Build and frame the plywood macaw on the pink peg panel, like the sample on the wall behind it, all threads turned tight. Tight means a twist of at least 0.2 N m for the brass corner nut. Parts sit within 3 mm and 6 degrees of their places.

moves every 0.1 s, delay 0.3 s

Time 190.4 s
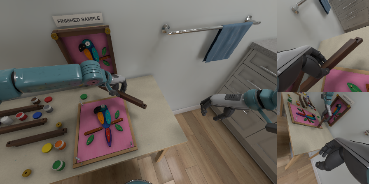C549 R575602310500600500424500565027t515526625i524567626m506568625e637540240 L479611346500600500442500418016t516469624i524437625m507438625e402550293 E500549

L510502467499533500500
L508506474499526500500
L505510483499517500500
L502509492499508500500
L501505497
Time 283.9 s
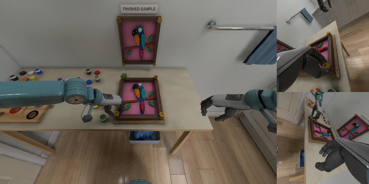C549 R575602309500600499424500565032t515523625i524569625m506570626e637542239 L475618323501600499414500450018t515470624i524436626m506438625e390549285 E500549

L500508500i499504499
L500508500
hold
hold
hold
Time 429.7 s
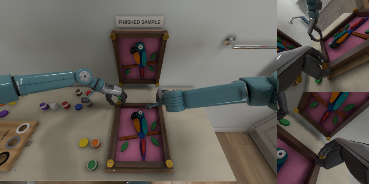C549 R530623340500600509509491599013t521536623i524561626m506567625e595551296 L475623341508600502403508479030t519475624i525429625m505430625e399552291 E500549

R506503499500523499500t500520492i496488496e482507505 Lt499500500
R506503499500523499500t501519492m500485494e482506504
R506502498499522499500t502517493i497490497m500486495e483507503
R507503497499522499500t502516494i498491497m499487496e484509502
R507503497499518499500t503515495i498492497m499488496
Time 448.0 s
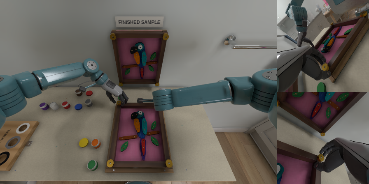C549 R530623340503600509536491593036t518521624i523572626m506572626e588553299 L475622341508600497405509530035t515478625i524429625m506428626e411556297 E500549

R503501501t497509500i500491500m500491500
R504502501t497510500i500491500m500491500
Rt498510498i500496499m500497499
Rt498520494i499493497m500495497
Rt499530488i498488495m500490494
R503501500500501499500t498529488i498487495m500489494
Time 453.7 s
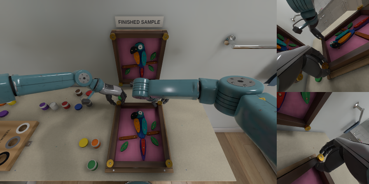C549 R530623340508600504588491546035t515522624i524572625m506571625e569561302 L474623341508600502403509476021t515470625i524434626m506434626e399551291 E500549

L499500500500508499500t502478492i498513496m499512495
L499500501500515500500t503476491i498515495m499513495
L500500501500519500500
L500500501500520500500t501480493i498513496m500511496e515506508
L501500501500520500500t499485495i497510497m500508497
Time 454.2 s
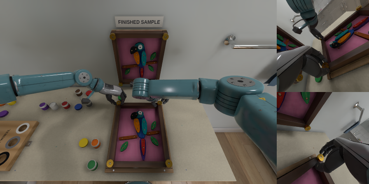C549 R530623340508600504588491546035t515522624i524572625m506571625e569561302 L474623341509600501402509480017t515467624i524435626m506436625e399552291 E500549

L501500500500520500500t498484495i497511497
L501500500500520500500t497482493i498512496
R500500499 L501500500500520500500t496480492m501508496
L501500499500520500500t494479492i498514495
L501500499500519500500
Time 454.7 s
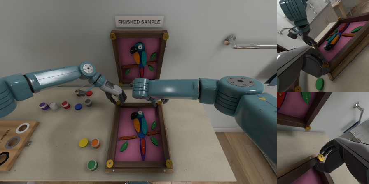C549 R530623340508600504588491546035t515521624i524572625m506571625e569561302 L474623342509600498402509515015t520467624i524435626m505438625e407556295 E500549

L500500498500512500500t491480492
Lm501507497
Lt489479492
Lt491478491m500510496
hold
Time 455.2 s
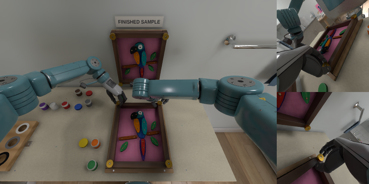C549 R530623340508600504588491546036t515521624i524572625m506571625e569561301 L475623342508600496411510544014t523466624i524436625m505438624e418558299 E500549

hold
Lt495489496i499507498m500505498
L500500500500501500500t501500500i500500501m501500500
Lt500501500i500499500m500499500
Lt500501500i500498500m500499500
Lt499502500i500498499m500498500
Lt499502500i500497500m500497500
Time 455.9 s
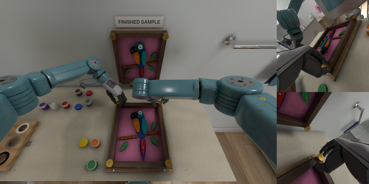C549 R530623340508600504588491546036t515521624i524572625m506571625e569561302 L475623342508600496411509545017t522468624i524435626m506436625e418558299 E500549

Lt497509500i500493500m500492500
Lt495509500i500495500m500494500
Lm501496500
Lt497503500
Lt498501500
hold
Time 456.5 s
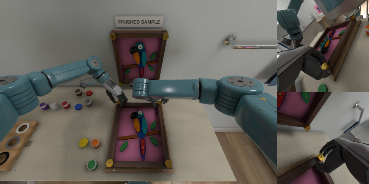C549 R530623340508600504588491546036t515521624i524572625m506571625e569561302 L475623341508600496411509545033t518477624i524429625m506428625e418558299 E500549

hold
Rt500499500i500501500m501502500 Lt499501500i500498500m500499500
hold
Lt500501500i500499500
Rm500501500
R500496500 L500496500
R500490500500500501500e503489503 L500490500501500501500
R503483499499497502500e509482504 L496482498501497502500e486484499
R507475496499492501500e519479502 L489475493501492502500
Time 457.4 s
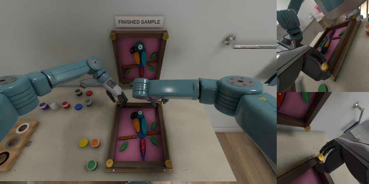C549 R530623340508600504588491546038t515521624i524573625m507573625e569561302 L475623341508600496411509545037t515479624i524427625m507427625e418558299 E500549

R513474491499483501500 L479474485501485502500
R520481486499475501500 L467479476500477502500
R525489483499469501500 L460485471500471502500
R526492482499467501500 L458488469500469502500
R526493481498467501500e555482475 L459489469499469502500
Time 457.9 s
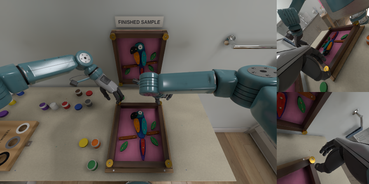C549 R533613337505600504579494561038t515521624i524573625m507574625e577553302 L468612337505600499405505531037t515479624i524427625m507427625e406550296 E500549

R526493481498468501500e553481469 L459490469499469501500
R526493481498468500500 L458490469499469501500
R526493481498468500500 L458490469499469501500
R526494482498467500500 L461491471498471501500
R526494483498467500500 L466492475499475501500
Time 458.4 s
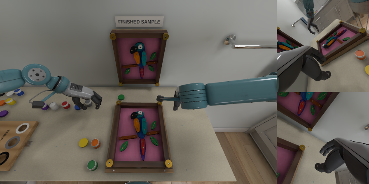C549 R547608328501600504531496595038t515521624i524573625m507574625e606544291 L446606322502600501403502475037t515479624i524427625m507427625e377542269 E500549

R526494482498467500500 L476494483499482500500
R526494482498467500500 L489497492499491500500
R525494483499468500500
R524495484499469500500
R523494485500471500500
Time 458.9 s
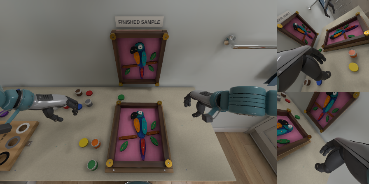C549 R561605318500600501472499596038t515521624i524573625m507574625e629539264 L429602309501600501423501436037t515479624i524427625m507427625e366540240 E500549

R521495486500473500500
R515496489500479500500
R507498494500488500500
hold
hold
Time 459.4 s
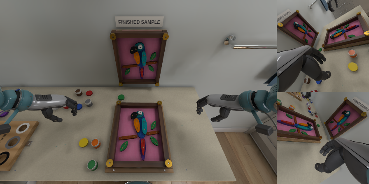C549 R573602310500600500428500569038t515521624i524573625m507574625e636539241 L429602309500600500423500436037t515479624i524427625m507427625e366540240 E500549

R500500500
hold
hold
hold
hold
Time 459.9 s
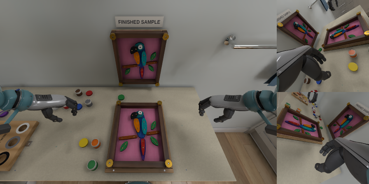C549 R574602309500600500424500565038t515521624i524573625m507574625e637540239 L429602309500600500423500436037t515479624i524427625m507427625e366540240 E500549

hold
hold
hold
hold
hold
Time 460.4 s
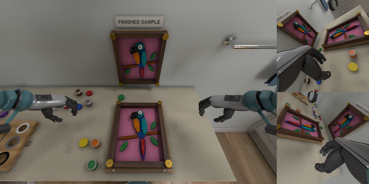C549 R574602309500600500424500565038t515521624i524573625m507574625e637540239 L429602309500600500423500436037t515479624i524427625m507427625e366540240 E500549

done
